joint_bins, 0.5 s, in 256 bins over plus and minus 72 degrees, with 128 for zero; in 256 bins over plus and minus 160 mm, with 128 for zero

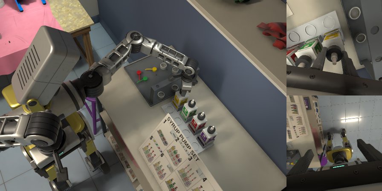R joints 161 4 -124 64 -19 107 -131, 340 -25 586, 0 0 -100, 0 -100 0, 110. L joints 89 111 -98 84 91 -81 -160, 208 654 159, 0 0 -100, -73 68 0, 36. Torso joints 480. Base. Camera 642 -20 1302, -40 36 -84, 62 78 4

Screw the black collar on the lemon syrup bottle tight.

128 128 128 128 128 128 128 255 128 128 128 128 128 128 130 123 128 128 128 128
